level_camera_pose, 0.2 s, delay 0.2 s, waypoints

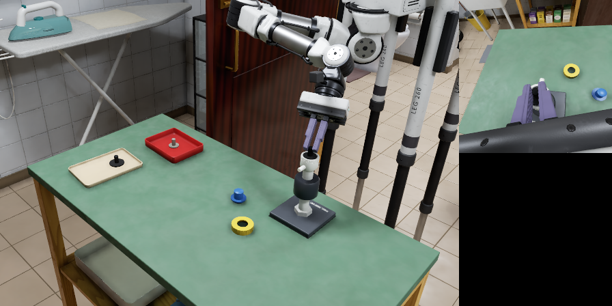R 200 528 921, -32 67 -67, -90 1 43, 10. Base. Camera 732, 1 51 86, 100 -2 0
R550632480468567433410501543010 B500500500

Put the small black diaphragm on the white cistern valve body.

R550634480468567433410501543000
